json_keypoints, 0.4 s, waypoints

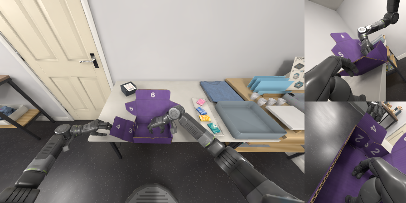R 450 -26 797, 1 0 -100, 10 100 0, 47, tips 15 15 124, 23 77 125, 6 78 125, -10 40 66, -22 39 59. L 431 285 829, 20 -67 -72, -21 69 -69, 53, tips 15 -13 124, 24 -80 125, 6 -81 125, -10 -40 66, -21 -39 60. Base. Head 0 41. Camera 86 2 1409, 73 0 -68, 0 -100 0
{"right": {"points": [448.6, -26.2, 917.1, 446.3, -59.6, 797.1, 452.9, 7.2, 797.1], "thumb": [14.7, 15.0, 124.1], "index": [23.3, 76.5, 125.0], "middle": [6.4, 77.8, 124.9], "ring": [-9.8, 40.2, 66.1], "little": [-21.5, 39.2, 59.2]}, "left": {"points": [407.3, 364.4, 915.4, 423.3, 309.6, 803.8, 438.7, 259.6, 854.2], "thumb": [15.2, -12.8, 124.5], "index": [23.8, -80.4, 125.1], "middle": [6.1, -80.5, 125.4], "ring": [-9.8, -39.9, 65.8], "little": [-21.2, -38.9, 59.9]}, "base": [0.0, 0.0, 0.000], "head": [0.001, 0.721]}

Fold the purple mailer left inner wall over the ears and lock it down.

{"right": {"points": [448.2, -28.3, 907.7, 444.9, -61.8, 787.8, 451.5, 5.0, 787.7], "thumb": [14.9, 16.3, 124.2], "index": [24.3, 78.4, 126.0], "middle": [6.4, 78.2, 125.0], "ring": [-9.8, 40.3, 65.9], "little": [-21.4, 39.2, 59.2]}, "left": {"points": [424.3, 311.7, 948.2, 435.9, 251.3, 838.8, 445.4, 201.7, 891.6], "thumb": [15.0, -12.4, 124.4], "middle": [6.1, -80.7, 125.4], "ring": [-9.9, -39.9, 65.9], "little": [-21.3, -39.2, 60.1]}}
